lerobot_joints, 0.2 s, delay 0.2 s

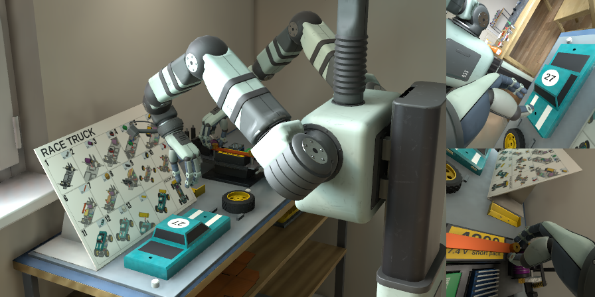R joints 131 24 -16 84 -40 -31 -58, 554 -303 109, 1 0 -100, 58 82 0, 23, tips 13 21 105, 20 57 105, 5 57 105, -8 33 55. L joints 132 -12 17 78 -22 -89 -151, 434 52 150, 0 -1 -100, 97 -24 1, 24, tips 13 -21 104, 20 -57 106, 5 -57 106, -9 -34 55. Torso joints 676. Base. Camera -377 1283 772, 46 -82 -35, -87 -49 -1
{"right_j1.pos": 131.4, "right_j2.pos": 23.6, "right_j3.pos": -15.8, "right_j4.pos": 83.6, "right_j5.pos": -40.5, "right_j6.pos": -30.5, "right_j7.pos": -57.6, "right_grip.pos": 29, "right_thumb_x.pos": 12.8, "right_thumb_y.pos": 21.3, "right_thumb_z.pos": 104.7, "right_index_x.pos": 19.6, "right_index_y.pos": 57.1, "right_index_z.pos": 104.9, "right_middle_x.pos": 5.0, "right_middle_y.pos": 57.4, "right_middle_z.pos": 105.3, "right_ring_x.pos": -8.2, "right_ring_y.pos": 33.4, "right_ring_z.pos": 54.9, "left_j1.pos": 131.9, "left_j2.pos": -12.3, "left_j3.pos": 16.8, "left_j4.pos": 78.4, "left_j5.pos": -21.8, "left_j6.pos": -88.5, "left_j7.pos": -151.1, "left_grip.pos": 30, "left_thumb_x.pos": 12.6, "left_thumb_y.pos": -21.0, "left_thumb_z.pos": 104.2, "left_index_x.pos": 19.6, "left_index_y.pos": -57.5, "left_index_z.pos": 105.6, "left_middle_x.pos": 5.2, "left_middle_y.pos": -57.5, "left_middle_z.pos": 105.6, "left_ring_x.pos": -8.7, "left_ring_y.pos": -34.1, "left_ring_z.pos": 55.3, "t1.pos": 676.2, "forward.pos": 0.0, "left.pos": 0.0, "turn_left.pos": 0.0}

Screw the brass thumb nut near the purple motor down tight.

{"right_j1.pos": 131.4, "right_j2.pos": 23.6, "right_j3.pos": -15.8, "right_j4.pos": 83.6, "right_j5.pos": -40.5, "right_j6.pos": -30.5, "right_j7.pos": -57.6, "right_grip.pos": 13, "right_thumb_x.pos": 12.9, "right_thumb_y.pos": 25.6, "right_thumb_z.pos": 103.8, "right_index_x.pos": 19.6, "right_index_y.pos": 50.0, "right_index_z.pos": 106.0, "right_middle_x.pos": 4.9, "right_middle_y.pos": 48.0, "right_middle_z.pos": 105.4, "right_ring_x.pos": -8.2, "right_ring_y.pos": 33.4, "right_ring_z.pos": 55.0, "left_j1.pos": 131.9, "left_j2.pos": -12.3, "left_j3.pos": 16.8, "left_j4.pos": 78.4, "left_j5.pos": -21.8, "left_j6.pos": -88.5, "left_j7.pos": -151.1, "left_grip.pos": 30, "left_thumb_x.pos": 13.2, "left_thumb_y.pos": -21.1, "left_thumb_z.pos": 104.2, "left_index_x.pos": 19.6, "left_index_y.pos": -58.0, "left_index_z.pos": 105.5, "left_middle_x.pos": 5.4, "left_middle_y.pos": -57.4, "left_middle_z.pos": 104.8, "left_ring_x.pos": -8.7, "left_ring_y.pos": -34.1, "left_ring_z.pos": 55.4, "t1.pos": 676.2, "forward.pos": 0.0, "left.pos": 0.0, "turn_left.pos": 0.0}
